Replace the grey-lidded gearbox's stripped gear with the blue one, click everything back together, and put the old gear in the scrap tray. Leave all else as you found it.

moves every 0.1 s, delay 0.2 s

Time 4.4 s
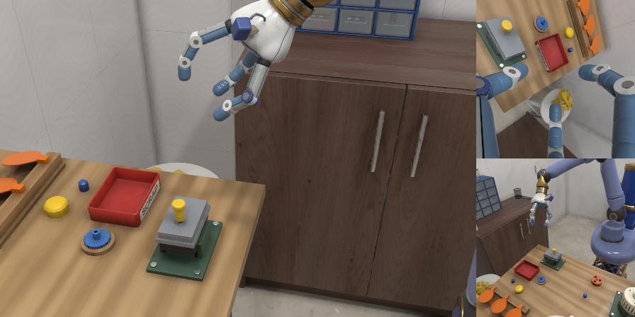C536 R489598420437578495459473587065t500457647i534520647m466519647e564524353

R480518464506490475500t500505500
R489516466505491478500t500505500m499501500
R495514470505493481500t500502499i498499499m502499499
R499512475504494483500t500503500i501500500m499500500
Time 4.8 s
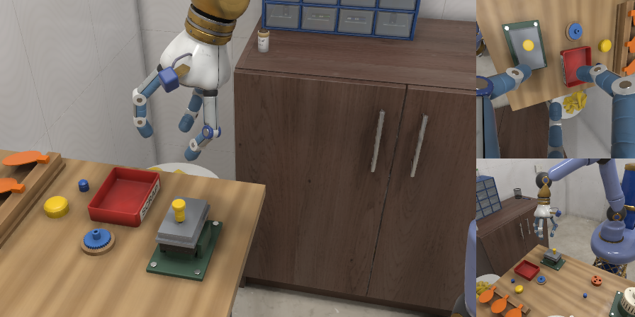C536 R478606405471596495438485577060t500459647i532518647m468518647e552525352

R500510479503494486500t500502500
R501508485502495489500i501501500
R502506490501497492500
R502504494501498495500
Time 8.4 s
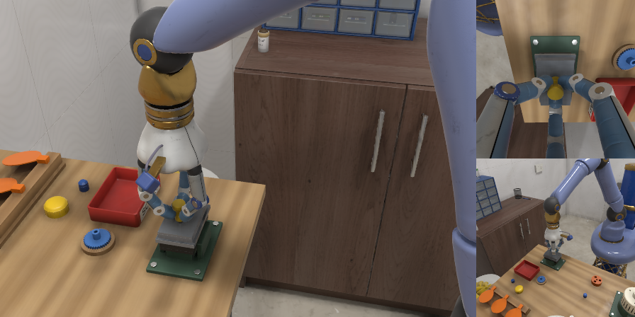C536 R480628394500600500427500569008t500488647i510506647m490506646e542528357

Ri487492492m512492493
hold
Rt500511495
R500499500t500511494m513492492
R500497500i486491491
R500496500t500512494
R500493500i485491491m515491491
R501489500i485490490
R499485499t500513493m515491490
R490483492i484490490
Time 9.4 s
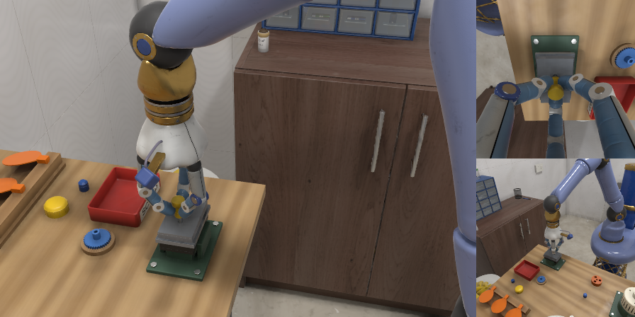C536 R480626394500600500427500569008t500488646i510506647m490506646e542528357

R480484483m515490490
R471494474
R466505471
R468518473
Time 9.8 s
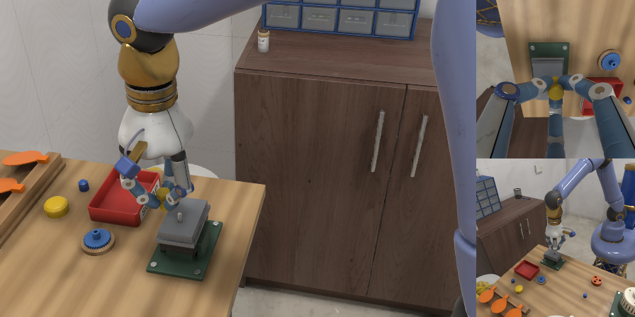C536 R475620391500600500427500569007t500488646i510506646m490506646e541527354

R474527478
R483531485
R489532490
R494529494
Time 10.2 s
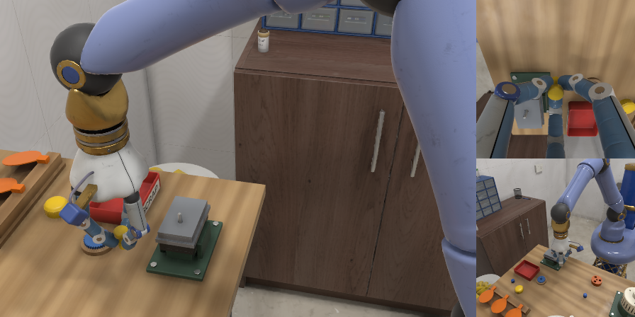C536 R461628379501600500427500569007t500488646i510506646m490506646e532531356

R496526497e491509510
R498522499
R499518500
R500512500
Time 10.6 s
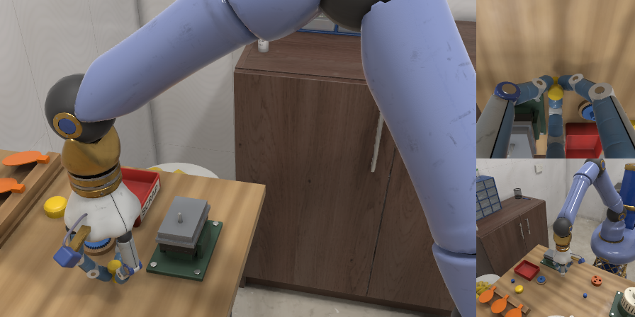C536 R458641377500600500427500569007t500488646i510506646m490506646e526535360

R501508500
R500505500
R500503499
hold
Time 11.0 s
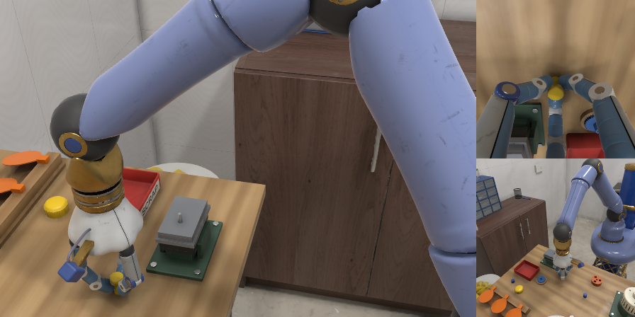C536 R458646377500600500427500569007t500488646i510506646m490506646e524537361

hold
hold
R500500501t500507497i492494495m508495495
Rt500501500i499500500m501500500
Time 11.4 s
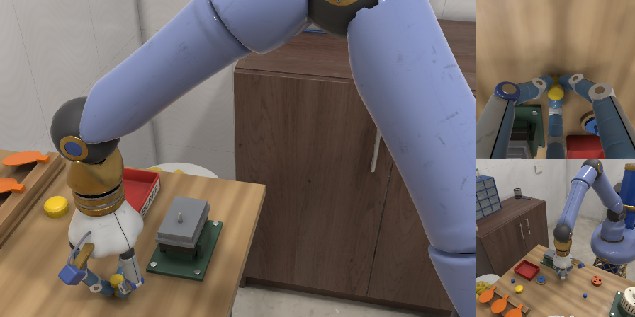C536 R458646376500600500427500569007t500488646i510506646m490506646e524538362

R500500500t500499500i501500500m499500500
Rt500498500i501501500m499501500
R500500500t500498499i502501499m498501499
R500499500t500498499
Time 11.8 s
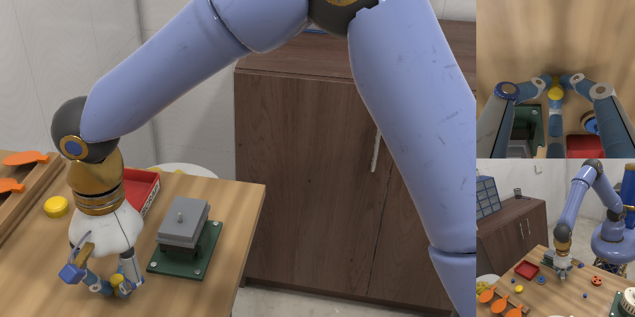C536 R458646377500600500427500569011t500487647i511507647m488507647e524538362

R500498500t500492500i508504500m493504500
R500497500t500487500i512507500m489507500
R500495500t500483500i515509500m485509500
R500492500t500483500i516509500m484509500
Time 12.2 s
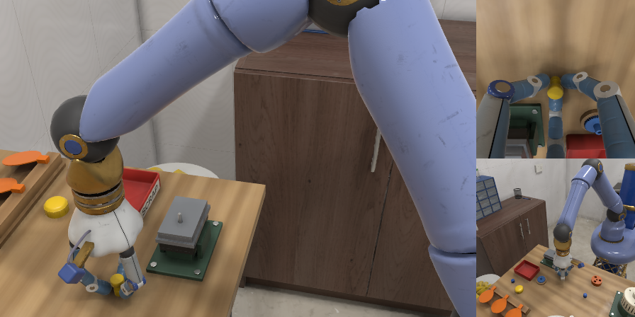C536 R458646377500600500427500569021t500481646i516509646m484509646e524537361

R500487500t500482500i516509500m483509500
R501481501i512507500m488507500
R506475507t500493500
R513471515
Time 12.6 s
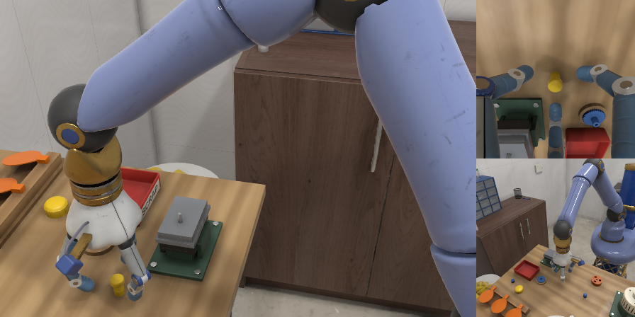C536 R458641377500600500427500569064t500459647i534520646m465520646e525536360

R522473524
R528479531
R530487533
R528492531
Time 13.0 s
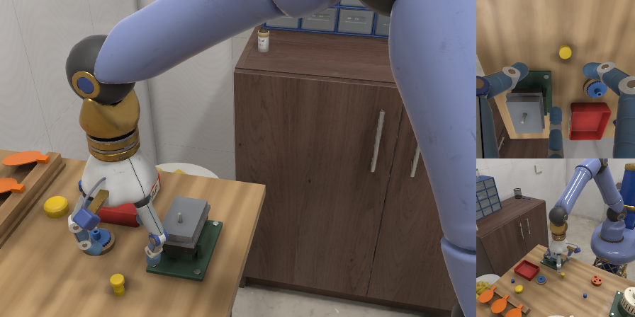C536 R464631383500600500427500569074t500455647i539523646m461523646e532532358

R525497528e514500507
R522502525
R517508520
R512512514
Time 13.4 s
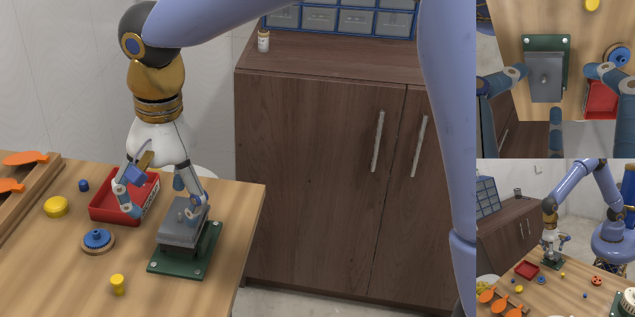C536 R477627397500600500427500569074t500455647i539523646m461523646e540530359

R506513507
R502511502
R500509500
R500506500
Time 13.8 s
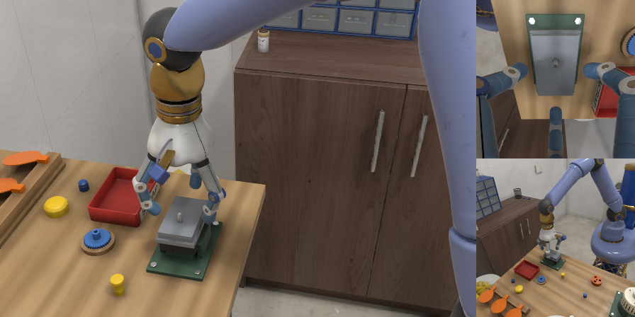C536 R481632402500600499427500569074t500455647i539523646m461523646e542531362

hold
hold
hold
R500500500t500506500i495497500m504497500
Rt500511500i491494500m509494500
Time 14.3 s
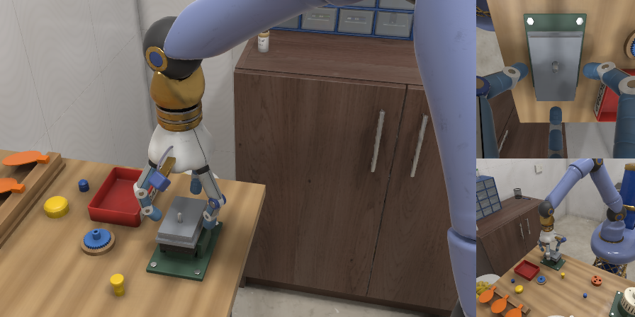C536 R481634402500600500427500569074t500455647i539523646m461523646e541532363

Rt500512500i490494500m510494500
Rt500502500i498499500m502499500
Rt500505499i494497499m505497499
Rt500509497i488493496m510494497
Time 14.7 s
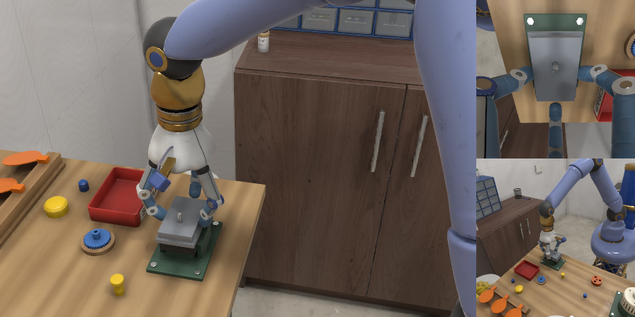C536 R482634402500600500427500569056t500464647i532518647m469518646e541532363

Rt500512496i485491495m514492495
Ri487491495
Rt500514497i484489495m508495498
hold
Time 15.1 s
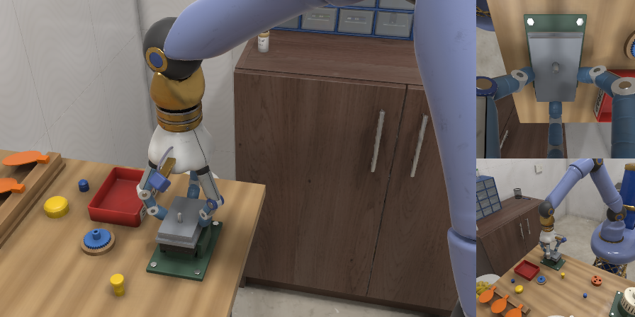C536 R481634402500600500427500569049t500465646i530519646m476514644e541532363

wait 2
Rt500513496i484488494m508496497
hold
R500498500i485488494m507496497
R500497500
R500495500
R500491500
R500488500i486487494
R500484500
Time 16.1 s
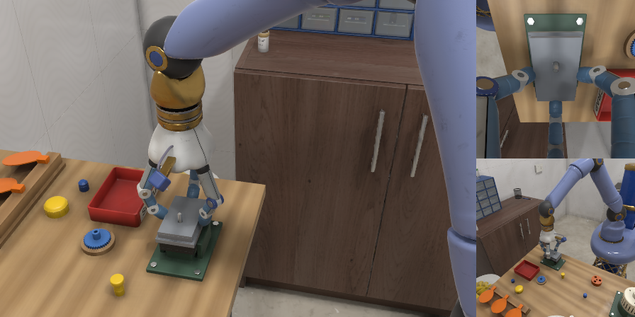C536 R481633402500600500427500569049t500466647i530519647m477514645e541531363

R500477500i485486493
R501472505
R504471516
R507478529i486485493m507496497
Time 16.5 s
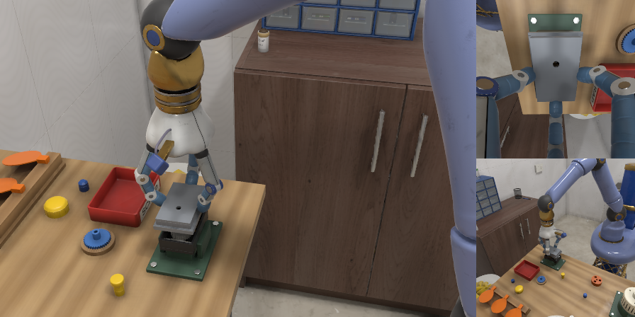C536 R481626402500600500428500569048t500466647i530519647m477514644e542530360

R509493539
R510508541
R509520536e500516527
R507526529
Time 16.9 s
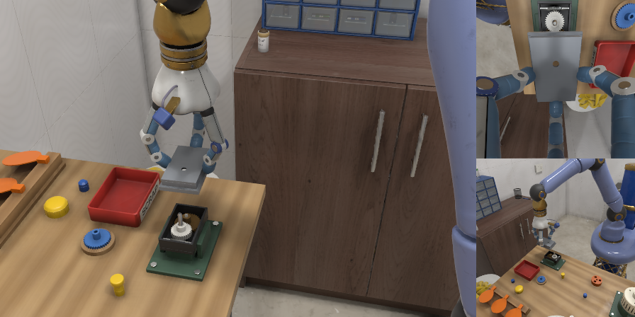C536 R484617413500600500428500569048t500466647i531518647m477514644e543531363

R505530522
R503530514
R502528510
R501525506
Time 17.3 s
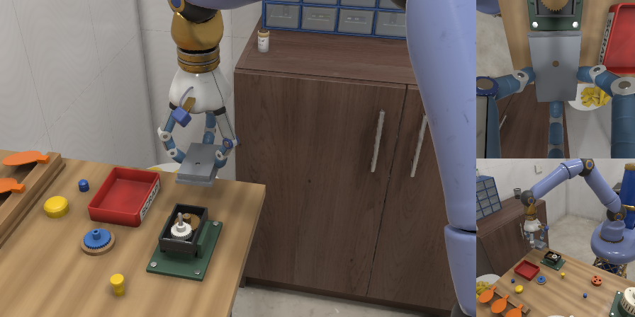C536 R487628426500600499427501569048t500466647i531518647m478514644e543538374

R501523503m505496498
R501520502
R501517501
R500513501
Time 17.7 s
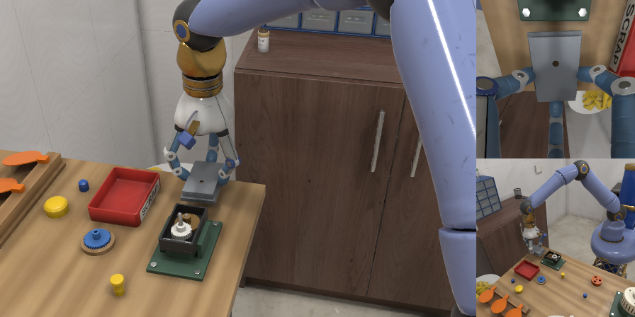C536 R488639429500600499427501569048t500466647i531518647m478514644e541542378

R500509500
R500506500
R500503500
R500502500
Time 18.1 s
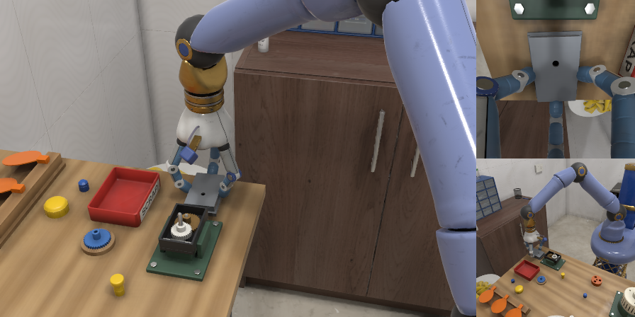C536 R488645430500600500427501569048t500466647i531518647m478514644e540545380

hold
Ri486485494m504496499
hold
hold
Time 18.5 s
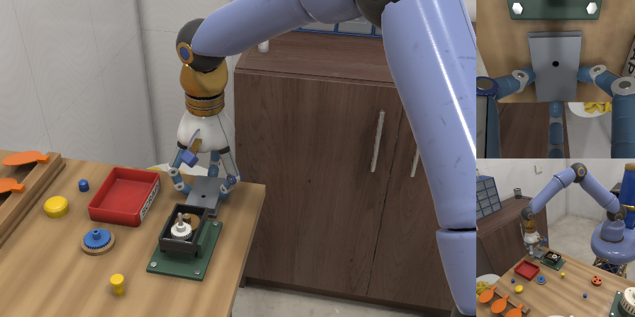C536 R488646430500600500427500569049t500466647i531518647m477514645e540545381

Rt500507498i493492497m502498499
R500501500t500501500i499500500m500500499
Rt500499500i501501500m499501500
R500500500t500498500i502501500m499501500
R500499500t500498500i502501500m498501500
R500497500t500497500i502501500m497501500
R500492500t500494500i506503500m490505501
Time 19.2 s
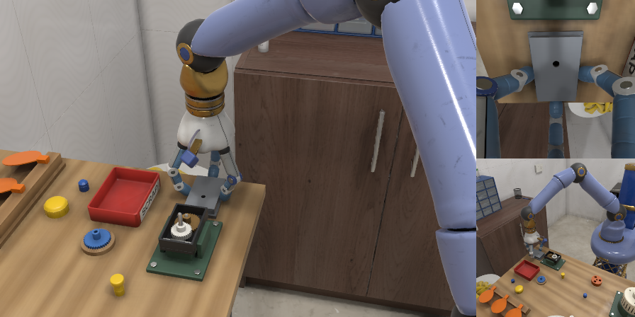C536 R488647430500600500427500569052t500464647i532520647m476515645e540545381

R500485499t500495500i504502500m490506502
R498478492500495500500i502501500m491505502
R496473483500490500500
R493473470500487500500e507483481
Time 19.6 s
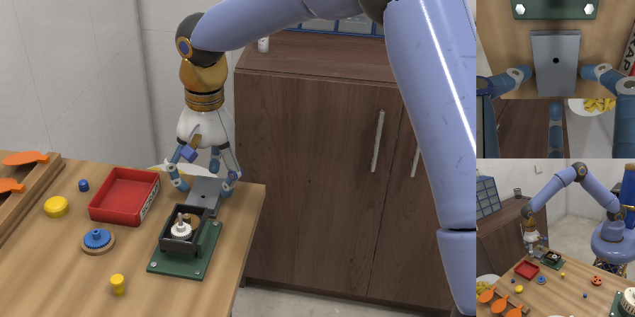C536 R488643430500600500427500569065t500458647i537522647m468519646e540544379

R491476461500485500500e507481478
R490482457500485500500e504482477
R490487458500486500500e502485478
R491491463499488499500m499500500
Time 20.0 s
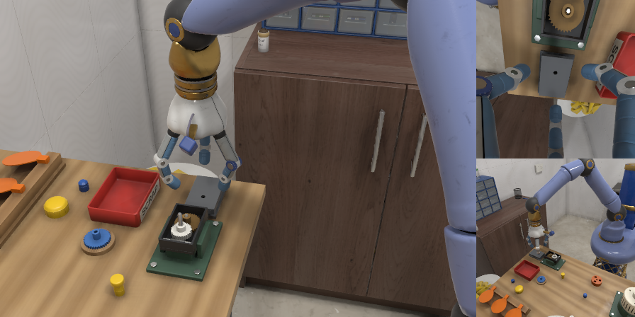C536 R485632418500600500416500554069t500457647i537522647m464521647e543536371

R492493468499490499500
R493495473499491500500
R495498478499493500500
R496500485499495500500
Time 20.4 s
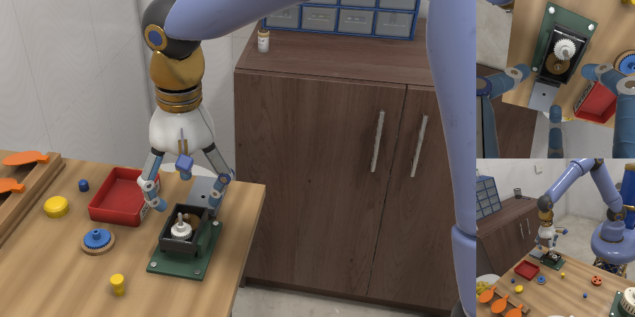C536 R481628402500600501408500538069t500457647i537522647m463521647e544531362

R497502490500497500500
hold
R500500498
hold
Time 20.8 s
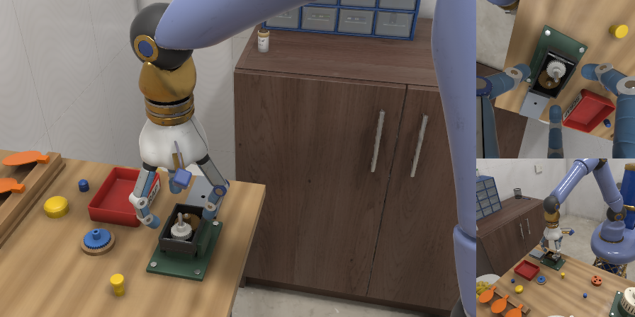C536 R480628395500600500405500531069t500457647i537522647m463521647e544529359

hold
R500502500t500506500i495497500m505497500
R500505500t500511500i491494500m510494500
R500506501t500512500i490494500m511494500
R500506501t500512500i490494500m511494500
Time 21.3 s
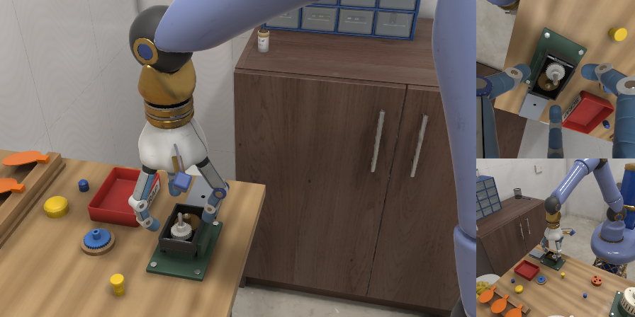C536 R480628394500600500405500530069t500458647i537522647m463521647e543529359

R500506500t500512500i490494500m511494500
R500506500t500511500i489494500m510494500
R500507500t500506500i495497500m505497500
R500508500499499500500t500503500i495497500m504498500
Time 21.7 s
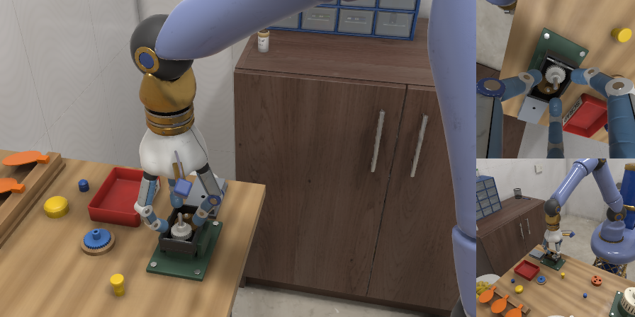C536 R480631394500600500405500530037t500474647i524514647m477513647e543530360

R500507500t500503499i497498499m504498499
R500506500500500500500t500501500i498499500m502499500
R500504500i499499500
hold
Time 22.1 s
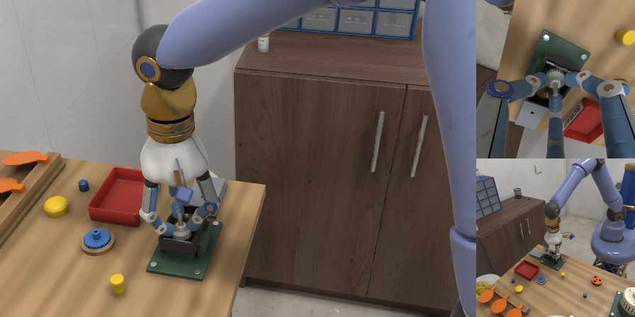C536 R479634394500600499404500530022t500481647i517510647m484509647e542531362

hold
hold
Rt500505500i495497500m505497500
hold
Rt500506500i495497500m505497500
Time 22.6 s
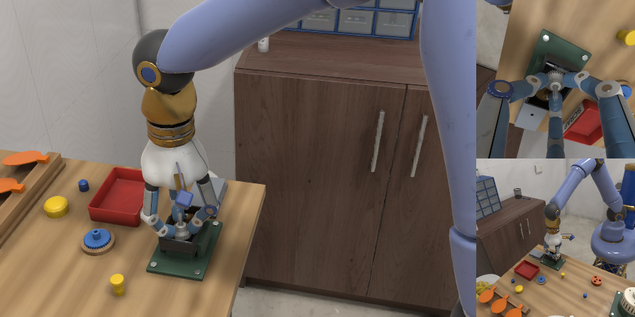C536 R479635394500600500405500530020t500482647i516509647m484509647e542531362

Rt500506500i495497500m506497500
Rt500503498i496498498m505497497
Rt500506496i492495495m510494494
Rt500509494i487493492m514492490
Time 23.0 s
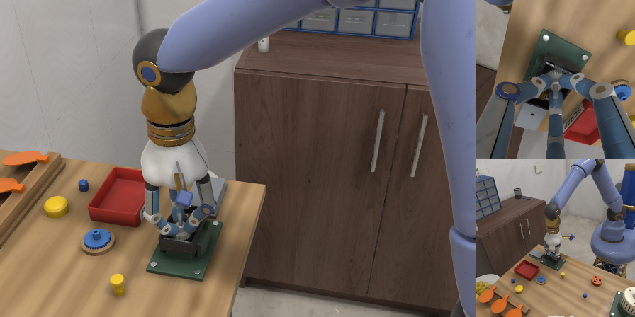C536 R480635394500600500405500530011t500487648i512507648m488507649e542531362

Rm515491490
hold
Ri488495493
Rm515492491
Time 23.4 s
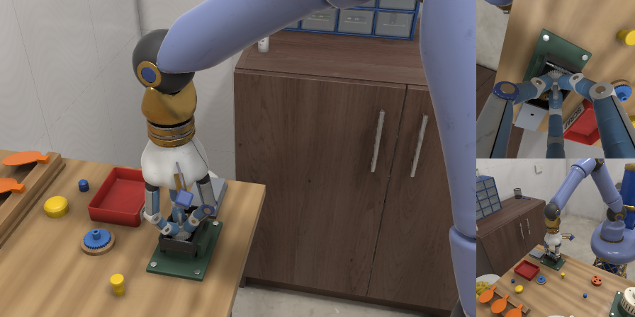C536 R479635394500600500405500530010t500487646i511506646m488507648e542531362

hold
hold
R500494499
R500488499
R500481499
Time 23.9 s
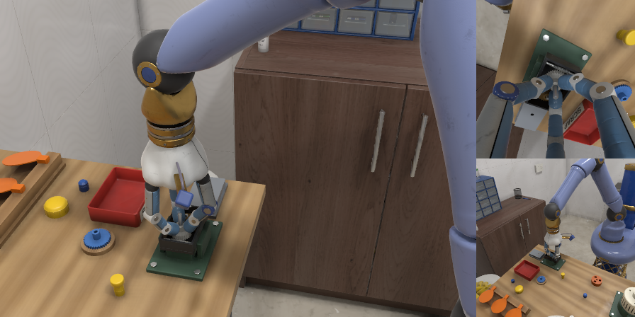C536 R480635394500600500405500530010t500487646i511506646m488507648e542531362

R500475500
R500468500
R497463499500501500500
R482467497500506500500i490496495m516490490e496500499
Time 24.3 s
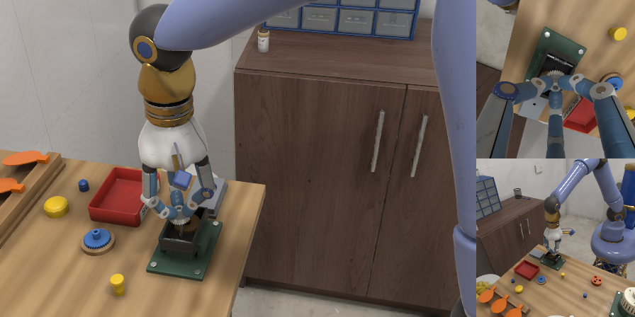C536 R479626394500600500405500530010t500488646i510506646m487507648e543529359

R466478496499512500500
R461500496499514500500
R465520496500514500500
R474531497500513500500
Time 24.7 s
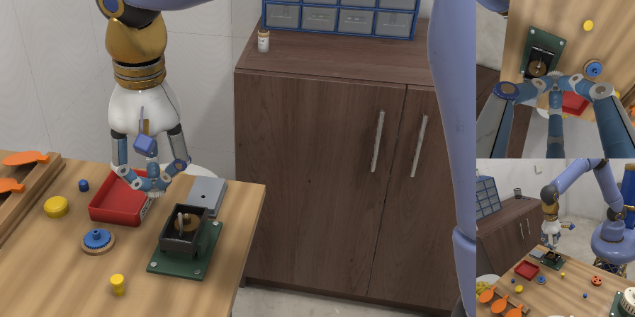C536 R470614393500600500409500541008t500488645i510505645m489507647e542529358

R484535498500512500500
R491535499501510501500
R495532499501509501500
R497528500500508501500
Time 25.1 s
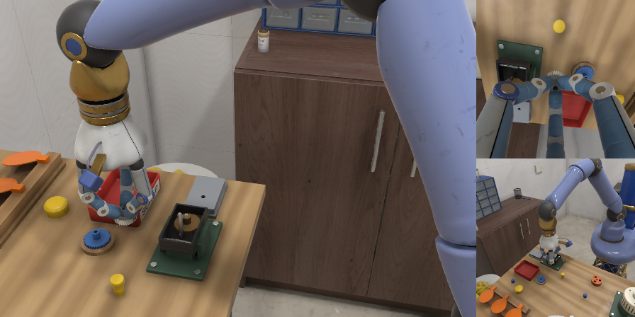C536 R460627392501600499418501557008t500488645i510505645m489507647e531535364

R499524500500508500500
R499520500500506500500
R499516500500505501500
R500512500t499507497i490498496
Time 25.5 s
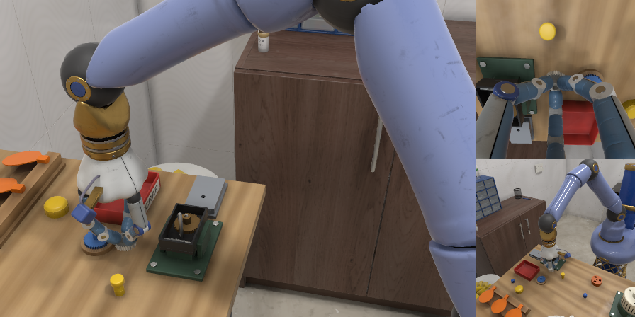C536 R459639392501600500425501566008t500488645i510505645m489507647e527539366

R501508500
R500505500
hold
R500501500
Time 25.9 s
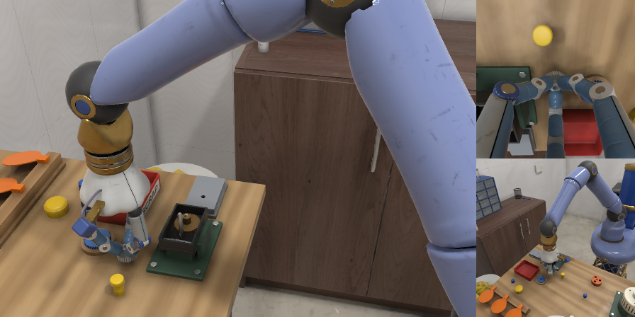C536 R459644392500600500427500569008t500488646i510506646m489507647e525540367

hold
hold
R500501500t499505497i492498496m511493493
Rt500502499i497499499m504498498
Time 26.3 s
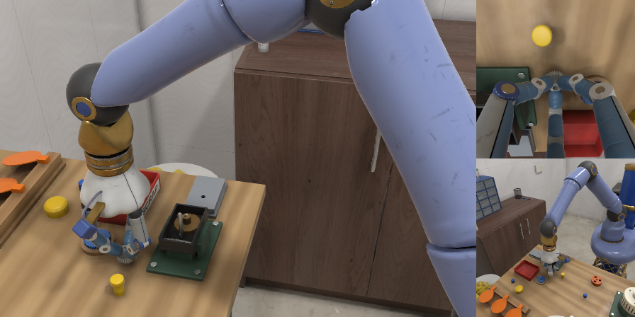C536 R459644392500600500427500569008t500488646i510506646m489506647e525540367

Rt500499500i501500500m499500500
R500500500t500499500i501501500m499501500
Rt500498500i502501500m499501500
R500498500t500498500i502502500m498501500e502501502
R500493500t500498500i502502500e503499501
R501487500i502502500m498501500e504496498
R502478500t500499500
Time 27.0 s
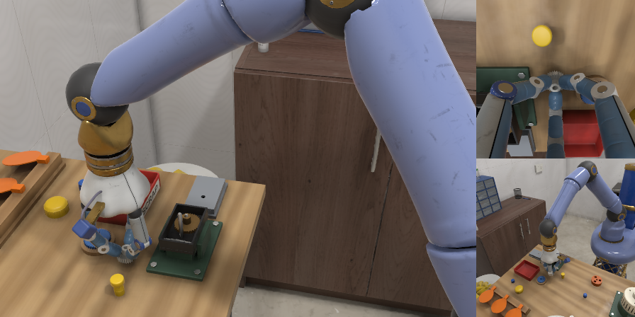C536 R459644392500600500427500569013t500486646i512507646m486508647e525541367

R505471502i502501501
R514466506t500499501
R524465510
R533474513500500499500
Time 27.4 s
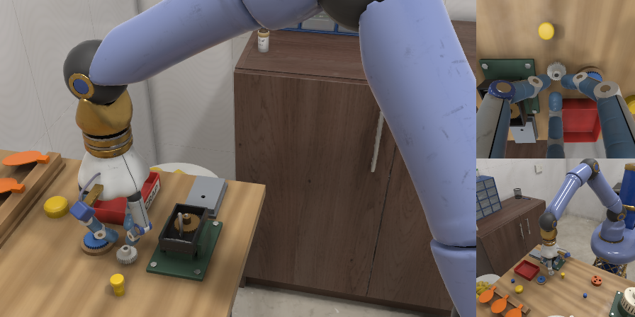C536 R460635392499600500427500569017t500484646i514508646m485509647e529537365

R537487515m501500500
R534503514
R526515510
R516521506
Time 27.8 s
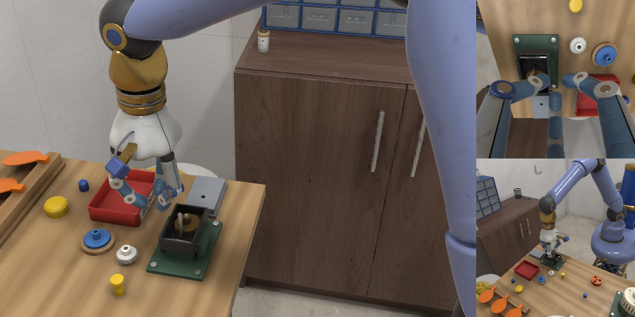C536 R473624397500600500427500569018t500483647i515509647m485509647e539531360

R508522503
R503518501
R501513500
R500509500
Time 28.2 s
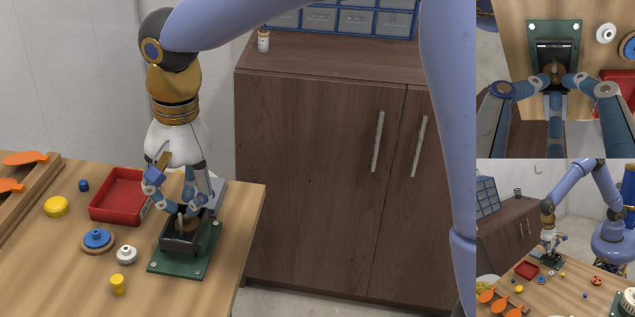C536 R481632400500600500427500569018t500483647i515509647m485509647e541531362

R500506501
Rt500499500
hold
R500501500m498501500
